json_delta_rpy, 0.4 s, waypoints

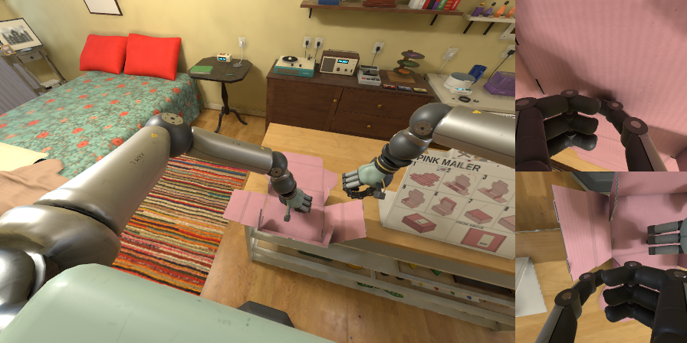R 564 -205 983, -3 18 -98, 0 98 18, 0, tips 0 0 146, 23 11 108, 0 11 108, -23 11 108. L 560 -28 838, 25 -29 -92, 10 96 -27, 0, tips 0 -1 144, 23 -11 108, 0 -12 108, -23 -11 108. Base. Head 15 49. Camera 125 19 1529, 63 17 -76, 26 -97 0

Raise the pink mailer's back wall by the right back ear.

{"right": {"position": {"x": 61.2, "y": 52.2, "z": -23.6}, "rotation": {"roll": -8.2, "pitch": 5.8, "yaw": 0.0}, "thumb": {"thumb_x": 0.0, "thumb_y": 1.1, "thumb_z": -0.8}, "index": {"index_x": 0.0, "index_y": 0.1, "index_z": -0.1}, "middle": {"middle_x": 0.0, "middle_y": 0.9, "middle_z": 0.0}, "ring": {"ring_x": 0.0, "ring_y": 0.2, "ring_z": -0.1}}, "left": {"position": {"x": -1.0, "y": 3.5, "z": -11.6}, "rotation": {"roll": 0.9, "pitch": 0.4, "yaw": 0.1}, "grip": 0.12, "thumb": {"thumb_x": 0.0, "thumb_y": 22.8, "thumb_z": 8.9}, "index": {"index_x": 0.0, "index_y": -0.1, "index_z": -0.1}, "middle": {"middle_x": 0.0, "middle_y": 0.1, "middle_z": -0.2}, "ring": {"ring_x": 0.0, "ring_y": -0.1, "ring_z": -0.1}}, "base": {"forward": 0.1, "left": 0.0, "turn_left": 0.0}}
